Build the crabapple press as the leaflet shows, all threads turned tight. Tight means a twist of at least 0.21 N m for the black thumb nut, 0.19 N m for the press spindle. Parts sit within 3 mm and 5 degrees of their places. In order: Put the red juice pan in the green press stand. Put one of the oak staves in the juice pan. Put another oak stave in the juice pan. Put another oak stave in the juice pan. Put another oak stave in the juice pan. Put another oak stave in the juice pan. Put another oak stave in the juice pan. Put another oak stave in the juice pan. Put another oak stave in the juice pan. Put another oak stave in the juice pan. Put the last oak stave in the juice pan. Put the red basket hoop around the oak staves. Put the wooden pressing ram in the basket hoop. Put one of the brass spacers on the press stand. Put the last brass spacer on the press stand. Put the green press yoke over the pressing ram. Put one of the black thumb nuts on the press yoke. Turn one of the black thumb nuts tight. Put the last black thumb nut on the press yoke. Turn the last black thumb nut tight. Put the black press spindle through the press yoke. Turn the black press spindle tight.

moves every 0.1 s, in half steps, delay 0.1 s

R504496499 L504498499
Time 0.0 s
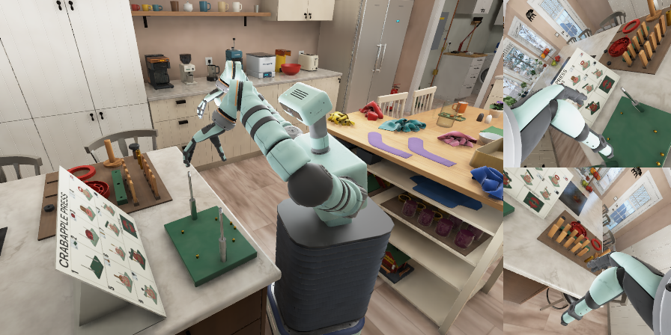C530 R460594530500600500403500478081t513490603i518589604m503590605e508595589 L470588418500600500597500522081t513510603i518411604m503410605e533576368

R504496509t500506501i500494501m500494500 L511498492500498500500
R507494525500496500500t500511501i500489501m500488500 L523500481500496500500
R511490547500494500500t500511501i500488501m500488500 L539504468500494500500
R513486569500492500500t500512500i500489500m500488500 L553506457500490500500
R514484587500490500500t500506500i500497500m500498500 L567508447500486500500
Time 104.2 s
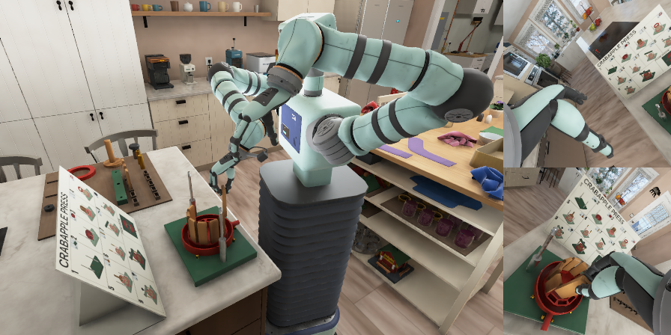C530 R481614415501600497405500469004t513531605i517548605m504547605e475547489 L503555368500600500578500563081t513510603i518411604m503410605e592530371

R503536504
R502518502
hold
hold
R501496504
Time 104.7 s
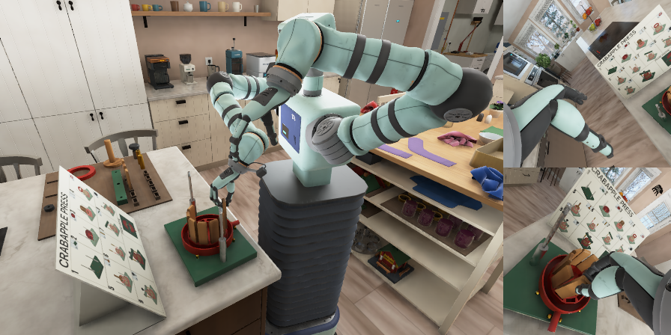C530 R481624414501600497405500468004t513531605i517548605m504547605e475553487 L503555368500600500578500562081t513510603i518411604m503410605e592530371

hold
R498500502504500501500
R496504503509498502500
R498514502
R500524502
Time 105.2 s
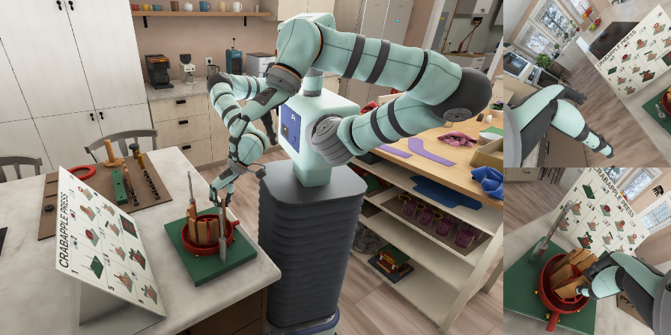C530 R480625415500600501405500468004t513531605i517548605m504547605e475553487 L503555368500600500578500562081t513510603i518411604m503410605e592530371

R501528504
R501524504
R501512504
hold
hold
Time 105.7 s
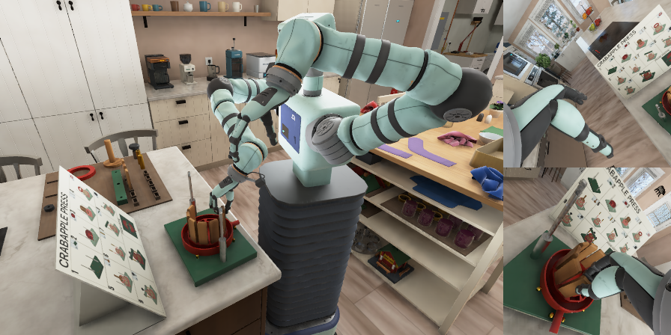C530 R480631415500600501405500468004t513531605i517548605m504547605e475557486 L503555368500600500578500562081t513510603i518411604m503410605e592530371

hold
Rt497492499i500505500m500506499
Rt498494499i499505500
Rt499495498i498505500m501506499
Rt499491499i499505500m501506501
Rt498496500i501504500m500503501
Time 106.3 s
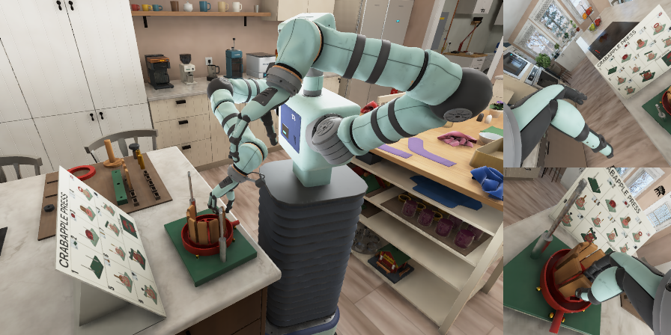C530 R480631415500600501405500468014t511526604i517552605m504552604e475557486 L503555368500600500578500562081t513510603i518411604m503410605e592530371

Rt498498500m499501501
Ri501501500
Rt499502500
hold
hold
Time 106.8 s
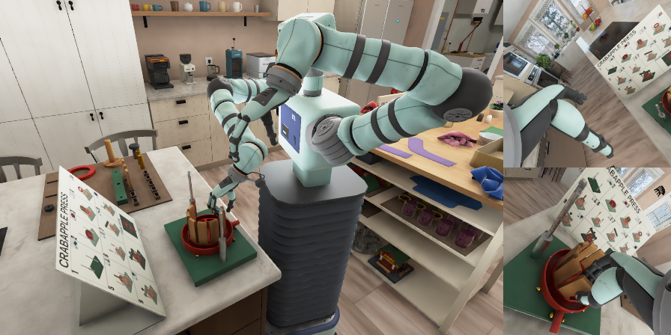C530 R480631415500600501405500468020t509522604i517556605m504555605e475557486 L503555368500600500578500562081t513510603i518411604m503410605e592530371

hold
hold
hold
R502480502t504499500i500501500m500502500
R501460504
R500440510498502500500
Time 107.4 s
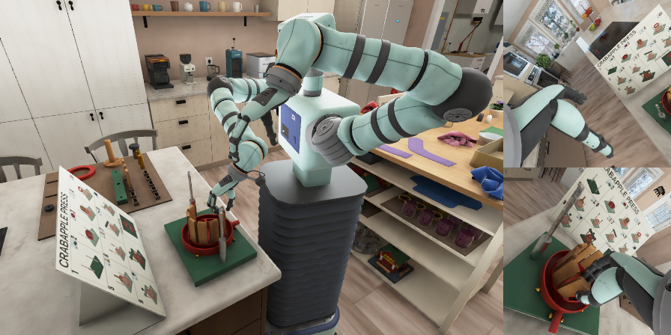C530 R480629415500600501405500468020t511523604i517556605m504556605e475556486 L503555368500600500578500562081t513510603i518411604m503410605e592530371

R497428525496506501500
R488436555494508499500
R481454585492508500500
R476476600494508499500e461472583
R471492605494510499500
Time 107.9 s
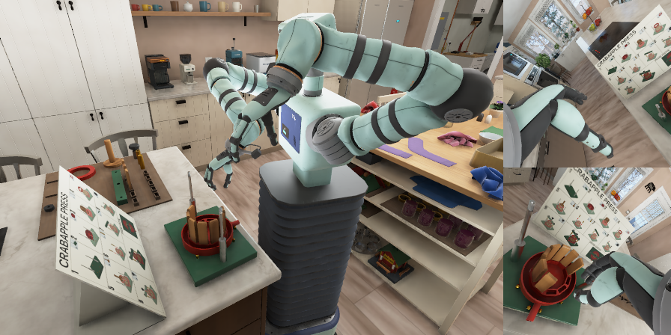C530 R477614428500600495404498473022t513522604i517557605m504557605e471543497 L503555368500600501578500562081t513510603i518411604m503410605e592530371

R462502603493510497500
R453504598493510497500
R446506594496510499500
R439506589496508501500
R435506586496508499500
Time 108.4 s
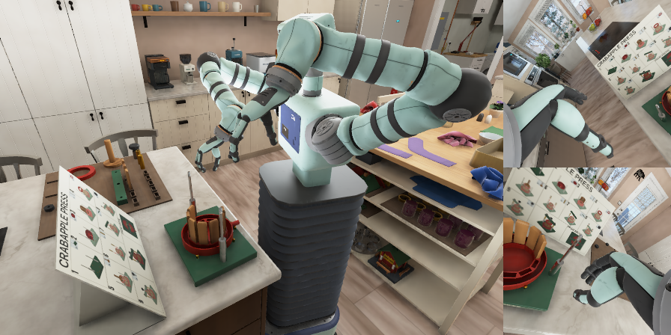C530 R464615454500599488402498481022t513522604i517557605m504557605e461542524 L503555368500600501578500562081t513510603i518411604m503410605e592530371

R432504580496508499500
R434504573496506501500
R442502562496504501500
R456500545498504500500
R469500530498504500500
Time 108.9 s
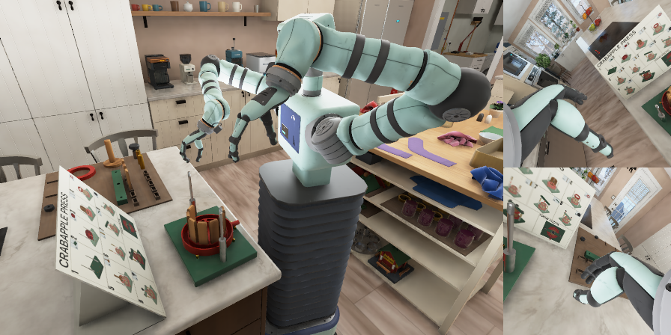C530 R447616473500599484401498487022t513522604i517557605m504557605e460548551 L503555368500600500578500562081t513510603i518411604m503410605e593530371

R485498515
R497498505500500500500
R502498502
hold
hold
B500496507
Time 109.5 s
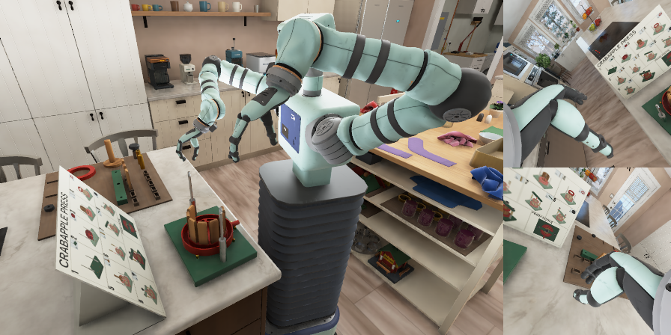C530 R443617475500599484401498488022t513522604i517557605m504557605e460549556 L503555368500600500578500562081t513510603i518411604m503410605e592530371

B500490518
B500483531
B500477543
B501470554
B501465562
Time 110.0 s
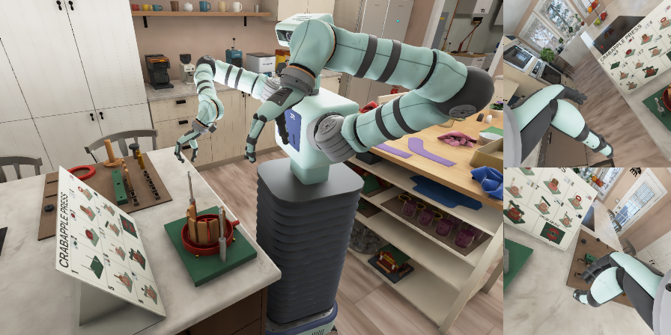C530 R443617472501599484402498479022t513522604i517557605m504557605e453549555 L511556370500600501572500569081t513510603i518411604m503410605e600530381

B501462568
B502461573
B503459575
B502459575
B502461572
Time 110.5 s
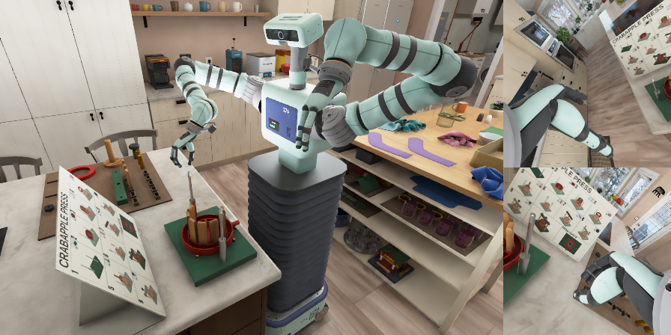C530 R442617463506599485411498454022t513522604i517557605m504557605e430549544 L535555383500600500552500586081t513510603i518411604m503410605e618530416

B502464567
B501467560
B500472550
B500478539
B500485527
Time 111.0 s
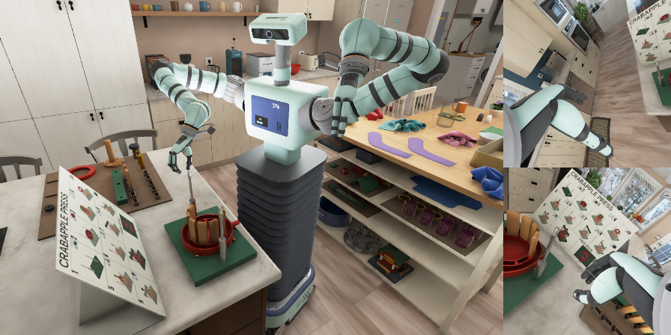C530 R443617455509599486425498434022t513522604i517557605m504557605e412549531 L552555399500600500530500595081t513510603i518411604m503410605e625530451

B500492515
hold
hold
hold
hold
